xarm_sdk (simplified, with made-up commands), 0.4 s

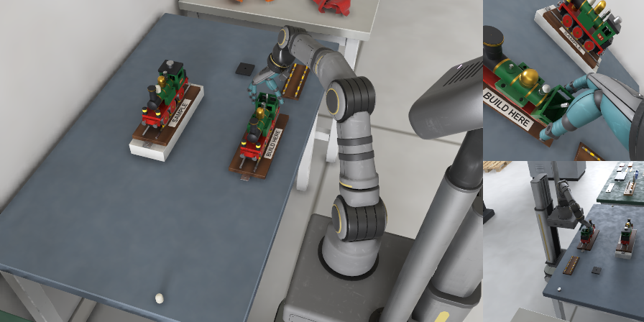R 382 -365 124, -24 5 -97, 97 -3 -25, 75, tips 12 -5 105, 20 82 106, 5 84 105. Base. Camera 92 698 1061, 22 -64 -74, -95 -32 -1
arm.set_servo_cartesian([382.4, -365.1, 124.4, -165.8, -2.5, 87.4])
arm.set_gripper_position(796)
arm.move_thumb(12.5, -5.0, 104.7)
arm.move_index(19.6, 82.2, 106.4)
arm.move_middle(5.2, 83.9, 105.3)
base.move(0.0, 0.0, 0.0)

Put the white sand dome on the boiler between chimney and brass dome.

arm.set_servo_cartesian([384.5, -360.9, 156.1, -165.8, -2.4, 87.4])
arm.move_thumb(12.6, -5.6, 104.8)
arm.move_index(19.9, 85.6, 105.1)
arm.move_middle(5.2, 83.5, 105.3)
